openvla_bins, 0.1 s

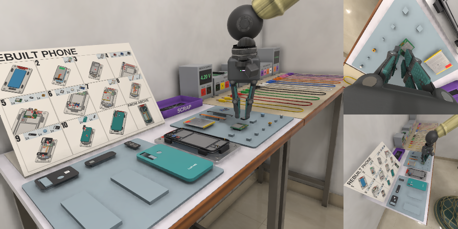R 202 -14 683, 8 94 35, -95 -3 30, 14. Camera 1140, -7 -95 -29

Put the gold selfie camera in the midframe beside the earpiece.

143 127 129 127 151 135 32
